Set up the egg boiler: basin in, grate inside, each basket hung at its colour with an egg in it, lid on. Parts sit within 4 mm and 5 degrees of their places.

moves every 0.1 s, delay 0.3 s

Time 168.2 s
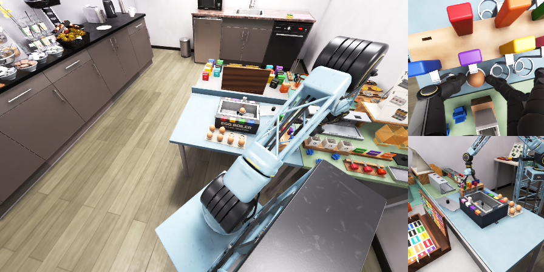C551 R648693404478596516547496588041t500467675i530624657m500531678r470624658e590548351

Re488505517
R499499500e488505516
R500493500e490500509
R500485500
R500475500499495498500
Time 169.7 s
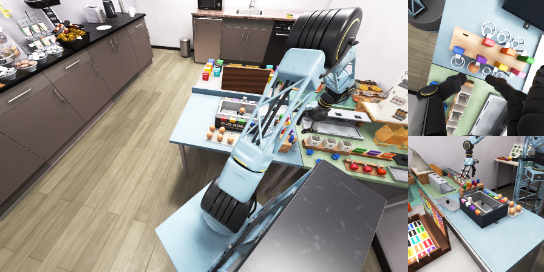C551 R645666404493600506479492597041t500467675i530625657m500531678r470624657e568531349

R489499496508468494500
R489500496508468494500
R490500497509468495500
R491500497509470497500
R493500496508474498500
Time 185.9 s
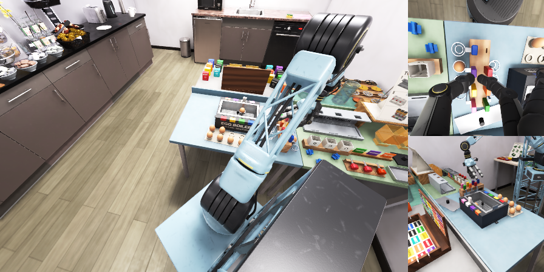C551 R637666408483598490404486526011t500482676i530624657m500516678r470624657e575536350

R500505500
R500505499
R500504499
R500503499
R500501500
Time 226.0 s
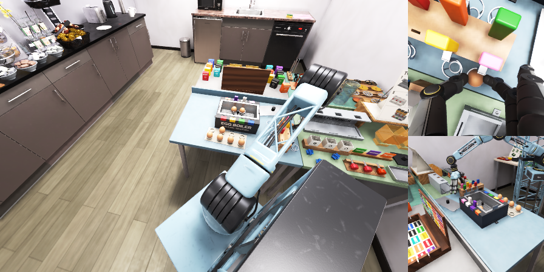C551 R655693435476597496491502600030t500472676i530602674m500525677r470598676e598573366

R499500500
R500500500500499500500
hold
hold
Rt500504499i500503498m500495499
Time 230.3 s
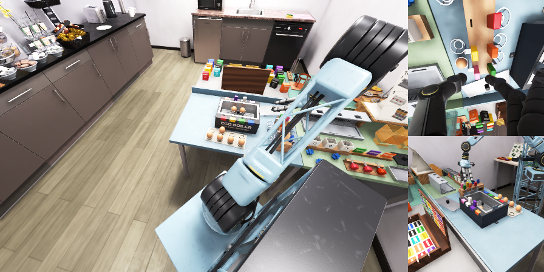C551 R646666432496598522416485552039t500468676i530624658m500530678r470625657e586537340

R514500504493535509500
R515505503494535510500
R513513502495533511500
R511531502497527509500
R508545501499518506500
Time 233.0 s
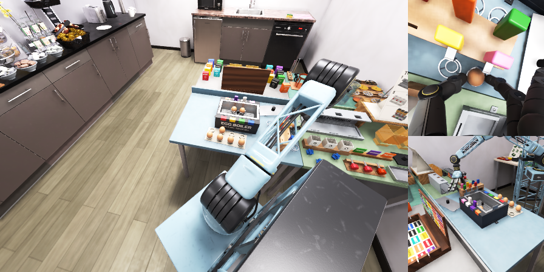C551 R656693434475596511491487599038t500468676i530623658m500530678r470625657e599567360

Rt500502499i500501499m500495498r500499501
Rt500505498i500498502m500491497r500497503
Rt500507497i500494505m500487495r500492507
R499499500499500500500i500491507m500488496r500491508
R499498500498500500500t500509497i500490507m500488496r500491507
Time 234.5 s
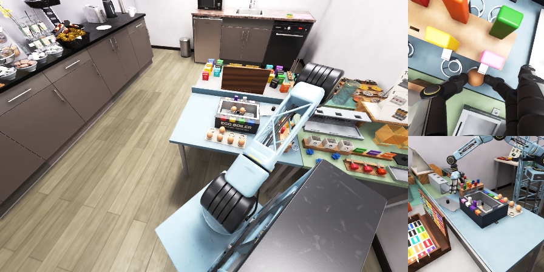C551 R656693435476597497486500599032t500471676i530603673m500526678r470607671e597573367

R500501499500509500500r500496502
R500500499500517500500r500493504
R500500499500513500500
hold
R499501500500496500500
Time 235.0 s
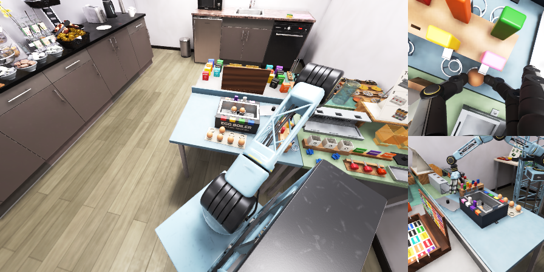C551 R656693435476597500498500600032t500471676i530608670m500526678r470601674e596572367

R499500500500491500500
hold
R500500501500498500500
hold
hold
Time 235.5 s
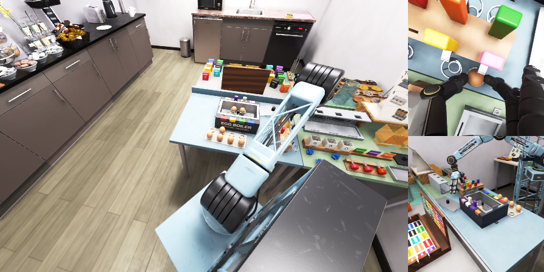C551 R656693435476597498491500600032t500471676i530608670m500526678r470599675e596572367

hold
Rt500504499m500494499r500499500
Rt500499500m500499500r500501500
Rm500501500r500501500
Rt500499500
Rm500501500r500499500
Rt500499500m500501500
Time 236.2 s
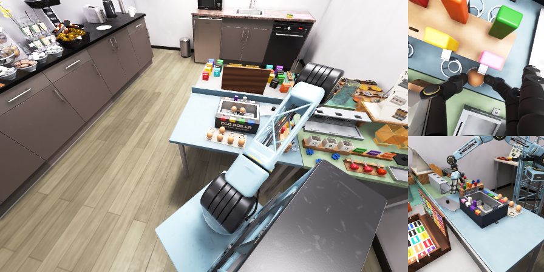C551 R656693435476597498491500600034t500470676i530608670m500527678r470599675e597572367

Rt500496500m500504500
hold
Rm500502500
Rt500499500i500507495m500501500r500512493
R500495499r500516490
R500488499i500513490r500516490
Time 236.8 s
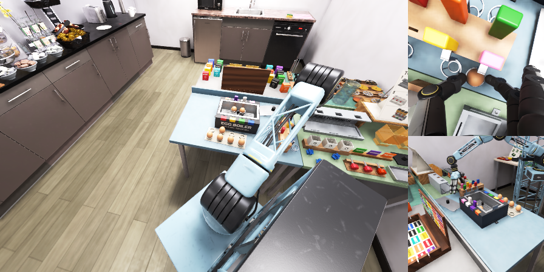C551 R656693435476597498491500600042t500466676i530608670m500531678r470598675e597572367

R500478500500497499500r500516489
R499470500501493497500i500509492r500512491
R498459500502487495500r500508493
R497448499504480492500i500504496
R495448499506475490500i500505496r500501499
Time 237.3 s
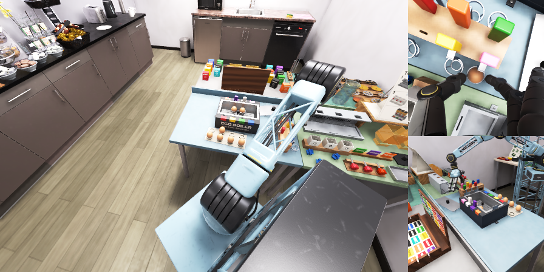C551 R656682435479598498484499599042t500466676i530621660m500531678r470622659e594567366

R491457497508471490500r500505496
R487472496509469491500r500505496
R484486495510469491500i500501499
R482495494511469493500
R482499493512469494500
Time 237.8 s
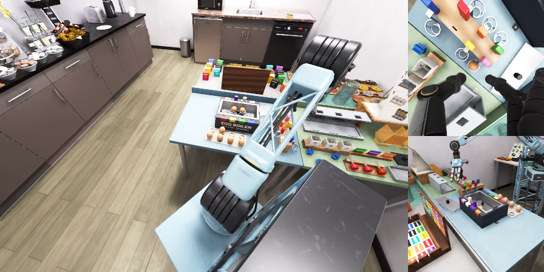C551 R652661434496600506437493577042t500466676i530625657m500531678r470625657e583546355

R484503493512471496500
R486507494512473498500
R491511496510478499500
R496514497507484500500
R498512499504491501500
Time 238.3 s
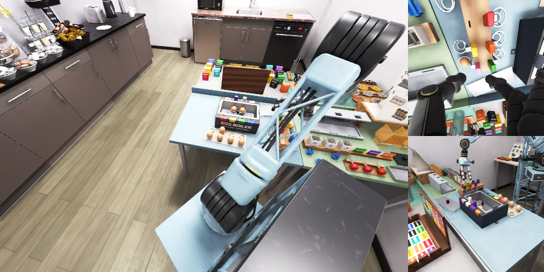C551 R643663431496597525406488531042t500466676i530625657m500531678r470623658e584534338

R500507500502496501500
R500501500
hold
hold
hold
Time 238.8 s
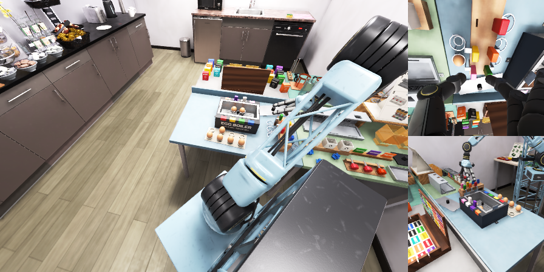C551 R642666431492595530403486518042t500466676i530625657m500531678r470623658e590536333

R500501503495501501500t500504500m500496500
R501502506491501502500t500508500m500493500
R502504508488500502500t500506500m500495500
R503504507488500502500t500506500m500495500
R502503508488500503500t500506500m500495500
R501503509487500503500t500503499i500498501m500495499r500501499
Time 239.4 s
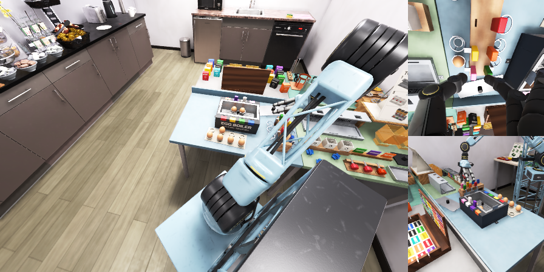C551 R643667433490598517403486521031t500472676i530625657m500526678r470623658e589540341

R502504508487500503500t500502500i500499500m500499500
R501504508488500502500t500501500m500499500
R502508506490500502500t500504499i500500501m500495499r500501499
R501511505492500502500t500501500i500502499m500499500r500502498
R501514503t500502499i500500501m500497499
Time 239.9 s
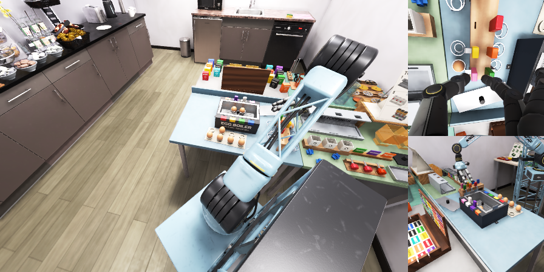C551 R644669436485599497404486524023t500476676i530623658m500522678r470623659e591552355

R500513501t500499501i500501500m500502501r500503497
R500508499
Rr500504496
hold
hold
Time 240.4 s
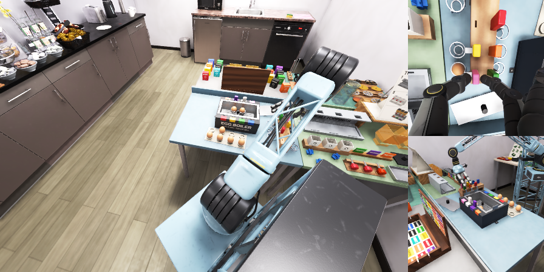C551 R644675438483598490404486525021t500476676i530624657m500521678r470622660e592559361

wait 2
Rt500505500m500496500r500503497
R499500500t500506500m500495500
Rt500506500m500494500
Rt500506500m500494500
Rt500502499m500498499
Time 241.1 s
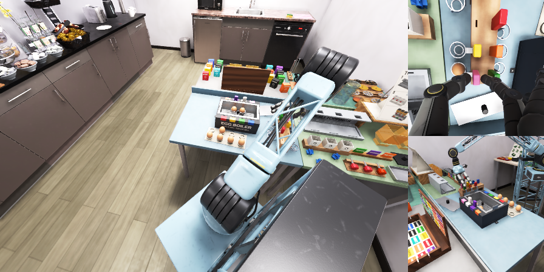C551 R644675438483598490404486525016t500479676i530625657m500519678r470621660e592559361

R500500500t500504498i500496504m500495497r500501499
Ri500493506m500495497r500499501
Rt500505498i500493506m500493498r500498502
Ri500495504r500498501
Ri500494504r500498501
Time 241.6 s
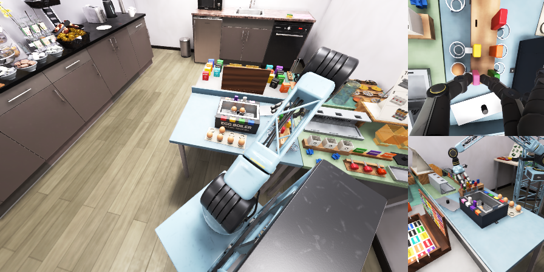C551 R644675438483598490404486525012t500482676i530620661m500517678r470619662e592559361

hold
R500499500t500508497i500495504m500489496r500495504
R500498500t500513495i500494504m500481492r500492506
R500496500t500516494i500492505m500477490
R500494500i500492505m500477490r500492505
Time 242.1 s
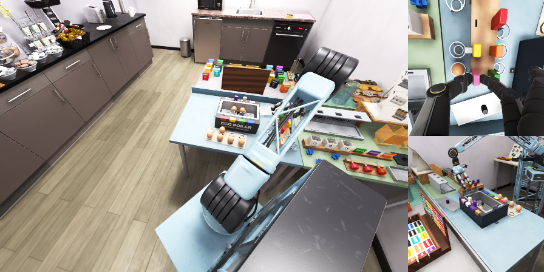C551 R644675438483598490404486525011t500482676i530613666m500516678r470615665e592559361

R500491500i500492505r500493504
R500490500i500492505r500493504
R500488500i500493504r500493504
R500487500r500493504
R500486500
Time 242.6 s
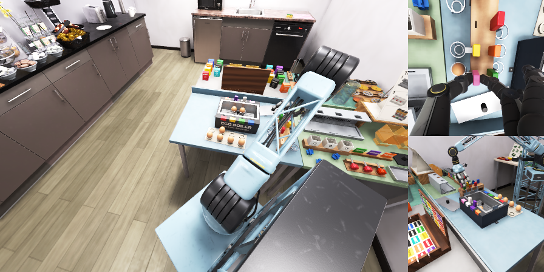C551 R644671438483598490404486525009t500483676i530601674m500516678r470604672e592558360

R500485499
R500487499
hold
Ri500498500r500499500
hold
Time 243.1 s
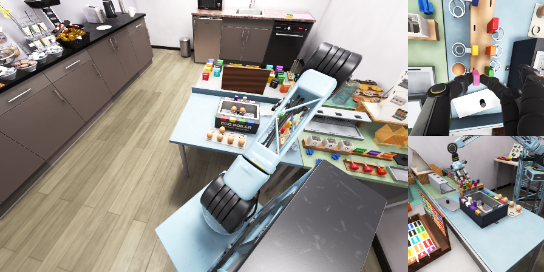C551 R644665438483598490404486525009t500483676i530598675m500516678r470598675e590555359

hold
R499492500500503500500i500498501r500497501
R500484500500505500500
R500474500500508500500
R499467500500511500500
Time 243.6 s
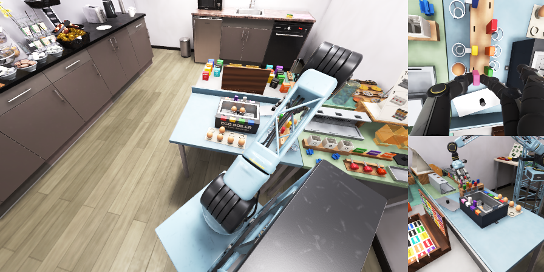C551 R644663438483598491405486527009t500483676i530596676m500516678r470596676e590555358

R496457502500515500500
R492452505500520500500
R480455513500526500500
R466464522500531500500
R454478531500532500500
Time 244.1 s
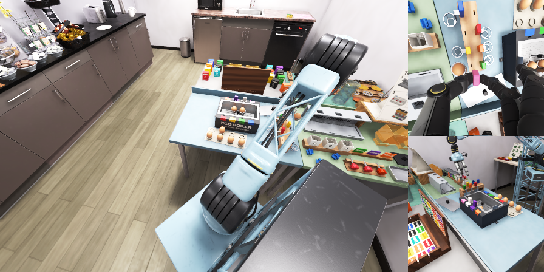C551 R643645439482598495414486549009t500483676i530594676m500516678r470594676e585547355

R449491534500531500500
R447499536500530500500
R447500536500529500500
R447499536500529500500
R447501535500530500500
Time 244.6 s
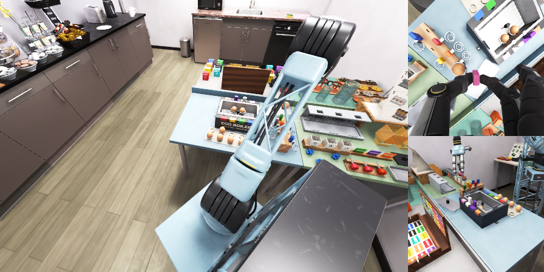C551 R619635455482598506455487588009t500483676i530594676m500516678r470594676e569538358

R449508534500531500500
R454518530501531500500
R473533519501524500500
R491543506500515500500
R501542501500508500500
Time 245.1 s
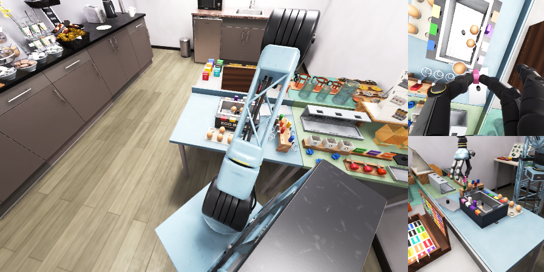C551 R590640475489598514514487598009t500483676i530594676m500516678r470594676e551536365

R501535501
R500525501
R501517500
R501508500
hold
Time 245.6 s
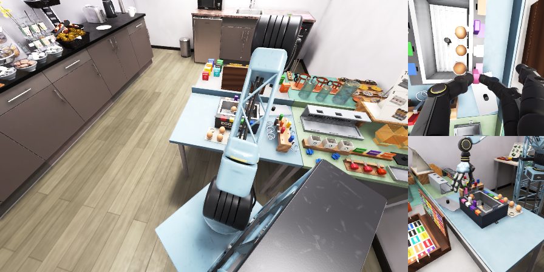C551 R590658476490598515524488596009t500483676i530594676m500516678r470594676e550541371

hold
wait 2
R500502501
R500505503
R500507503499500500500
R500506502
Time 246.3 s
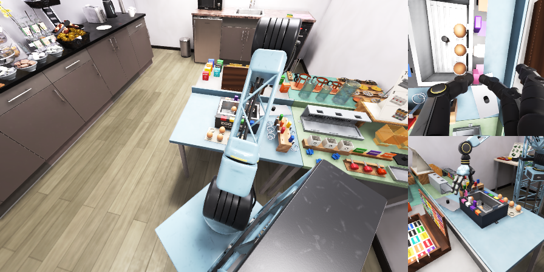C551 R590660476491598515524487596009t500483676i530594676m500516678r470594676e551542372

hold
hold
hold
hold
R500500500
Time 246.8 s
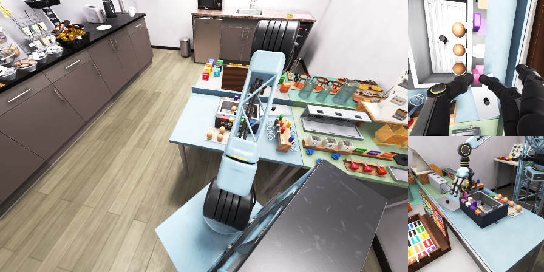C551 R590663477490599514524488596009t500483676i530594676m500516678r470594676e551544373

R500502500
R500503500
R500504500
R500504500
R500504500
R500504500
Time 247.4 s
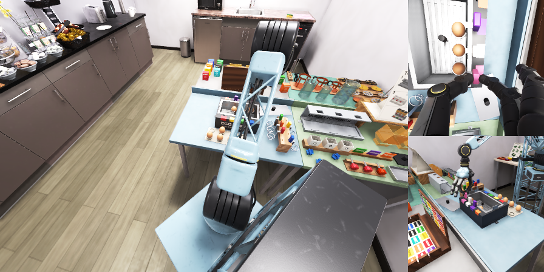C551 R590665477491598514524488596009t500483676i530594676m500516678r470594676e551545374

R500504500
R500505500
R500505500
R500504500
R500504500
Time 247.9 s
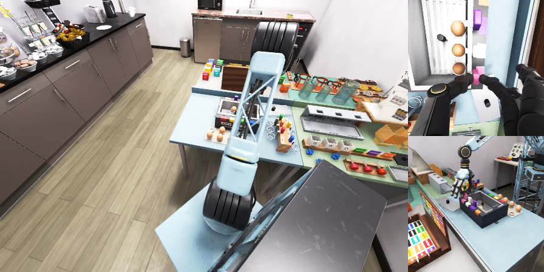C551 R590667477490599514524488596009t500483676i530594676m500516678r470594676e552546375

R500504500
R500499500
hold
hold
Rm500476489
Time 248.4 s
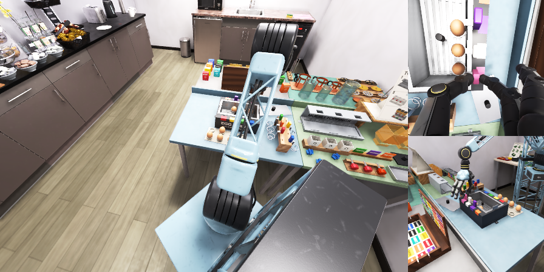C551 R590668477491598514524488596009t500483676i530594676m500516678r470594676e552546375

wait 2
R500500500t500511496m500482492
Rt500504499m500494498
Rt500499500m500501500
hold
Rt500499500
Rt500499500m500500499
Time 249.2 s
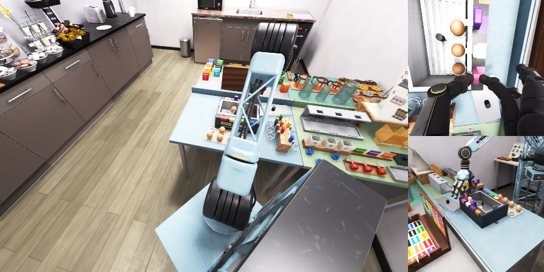C551 R590668477491598515524488596011t500483676i530594676m500517679r470594676e552546375

Rt500497500m500502500
Rt500495499m500504499
hold
Rt500498500m500502500
Ri500515492r500515492
Ri500517491m500499500r500517491
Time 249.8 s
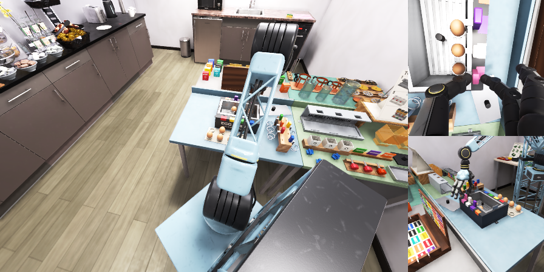C551 R590668477491598515524488596020t500478676i530594676m500521678r470594676e552546375

Ri500517490r500517490
Ri500516489r500516489
Ri500514489r500514490
Rr500511492
Ri500506495e507499496
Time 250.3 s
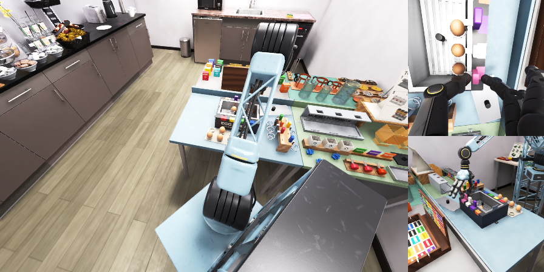C551 R590668477491598515524488596020t500477676i530616664m500521678r470616664e552546375

R500500499r500502498e515499493
Re519499491
Rr500503498e519500491
Re519501492
Rr500502498e520502492
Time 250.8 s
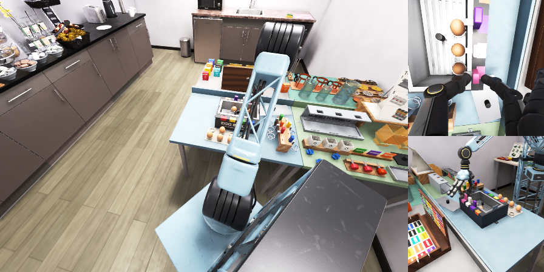C551 R590668477491598515524488596020t500477676i530625657m500521678r470622659e557546373

Re520502492
Re520503492
Re519504492
Re519505492
Re520505492
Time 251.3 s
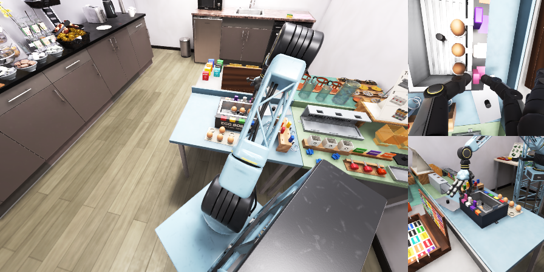C551 R590668477491599514524488596020t500477676i530625657m500521678r470625657e567547368

Re520506492
Re520507493
Re520508493
Re520508493
R500500500500500500500e520509493
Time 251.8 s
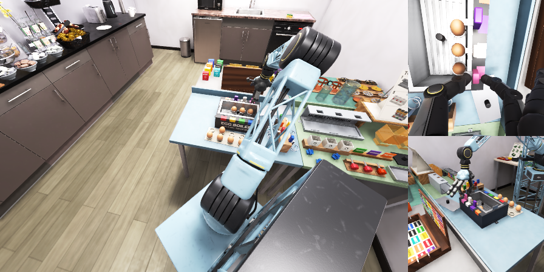C551 R590668477491599514524488596020t500477676i530625657m500521678r470624657e577550364

Re520510493
Re520511493
R500500499e520513493
Re520513493
Re520514494
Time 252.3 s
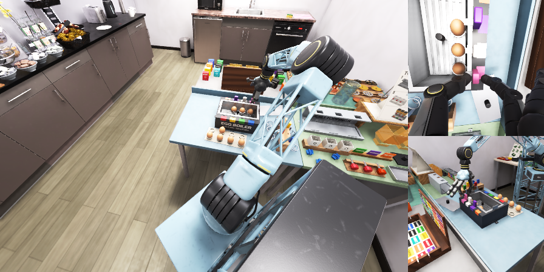C551 R590668477491599514524488596020t500477676i530625657m500521678r470624657e588555361

R500497500t500497500m500502500e517512494
R500489500t500494500m500506500e508504494
R497479497500503500500t500491500m500509500e498491493
R487475489500511501500t500489500m500511500
R476478478500519502500
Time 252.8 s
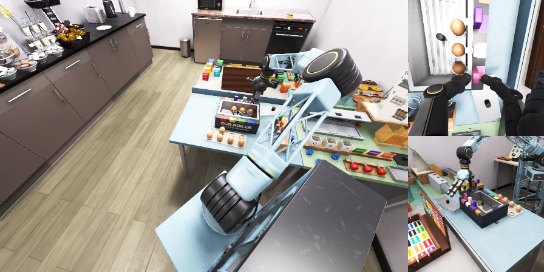C551 R590665477491599515524488596027t500474676i530624657m500524678r470624657e596560357

R464487467499525502500
R455495460499529503500e468454475
R451499457500531503500e463456475
R453500456500531503500e458458476
R452499457500531503500e453460478
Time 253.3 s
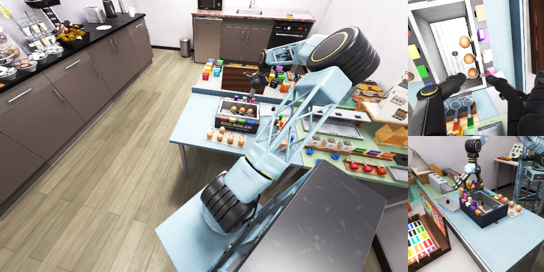C551 R575658464494598517557489581045t500465676i530624657m500533678r470624657e585541347

R452500458500531503500e450464479
R452500458501531503500e448468479
R452501458501530503500
R460506464501527503500
R470514473501524502500
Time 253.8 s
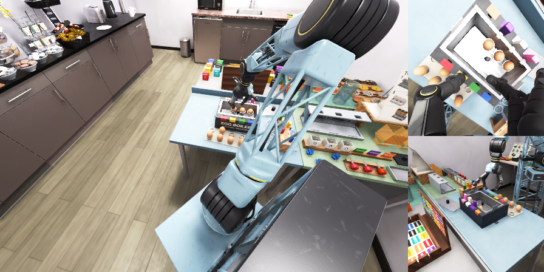C551 R550658440500598521593492535046t500464676i530624657m500534678r470624657e559520335

R477519479501522502500
R481524485501520501500
R488530490501518501500e490506520
R493535495501517501500e498511526
R497533496501515501500e496511525
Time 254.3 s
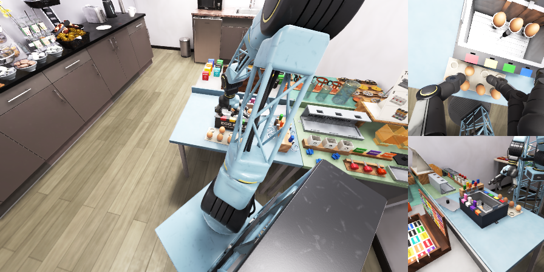C551 R534665426507597523599495490046t500464676i530624657m500534678r470624657e539513333

R496526498501511500500e492510522
R498516499500506500500e493506514
R500506500500502500500e496502506
Re498500501
hold
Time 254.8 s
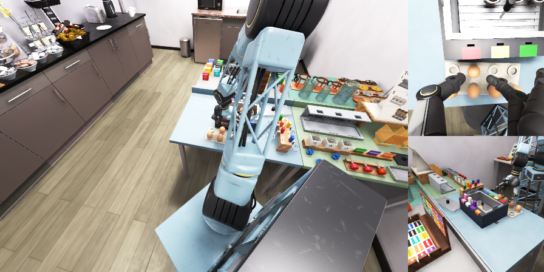C551 R532681424511597521594497467046t500464676i530624657m500534678r470624657e537518344

hold
hold
R500508502e504505508
R499517504e507510516
R499522504e507512519
R499522502e505512519
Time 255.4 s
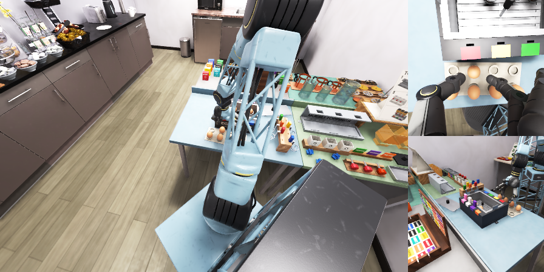C551 R532682425511597522594497467046t500464676i530624657m500534678r470624657e537519346

R499519501e504511516
R500516500e501509513
R500509500e499505507
Re498501503
hold
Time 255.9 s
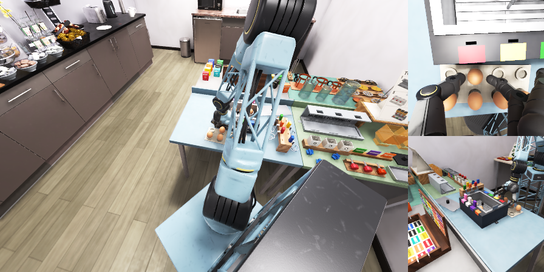C551 R531693425511597521594497467046t500464676i530624657m500534678r470624657e539525355

hold
hold
Rt500504500m500497500
R499500499t500506500m500495500
hold
Rt500506500m500495500
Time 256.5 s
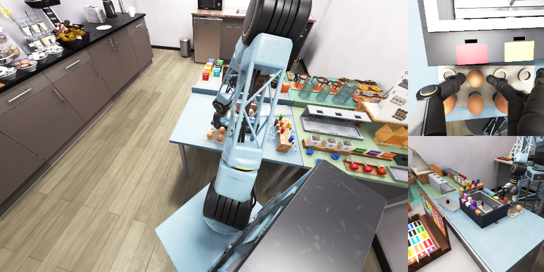C551 R531693425511597522594497467043t500466676i530624657m500532678r470624657e539526355

Rt500506500m500495500
Rt500506500m500495500
Rt500502499m500497499
Rt500504498i500496504m500492497r500496503
Rt500507497i500493506m500488496r500493506
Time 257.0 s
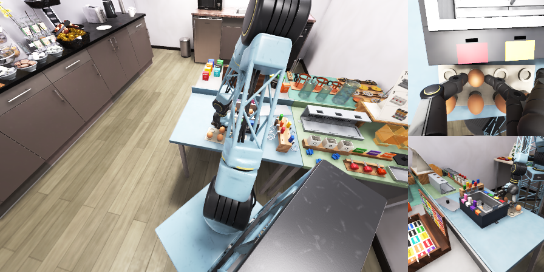C551 R531693425511597522594497467033t500472677i530624657m500528679r470624657e539526355

Rt500508497i500493506r500493506
Rt500509498i500492506m500488497r500492506
Rt500508498i500492506r500492506
Ri500492506r500492506
Ri500492505r500492505
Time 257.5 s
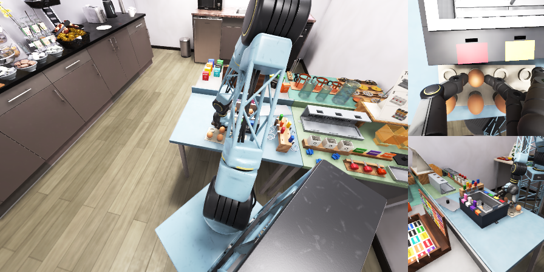C551 R531694425511597522594497467032t500472676i530616664m500527678r470616664e539526355

Ri500492505r500492505
R500495500i500493504r500492505
R500486500i500492504r500492505e498492489
R500473500e500487478
R499460500i500494503r500496502e506482468
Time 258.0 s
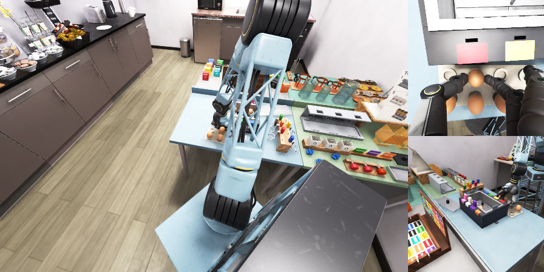C551 R531692425511597522594497467032t500472676i530605672m500527678r470604672e539525355

R503449499i500494503e504478459
R507442499500498500500e493476454
R513447499500495500500r500499500e492480456
R525463498500491500500e498487467
R536477498499488500500r500498501e503493478
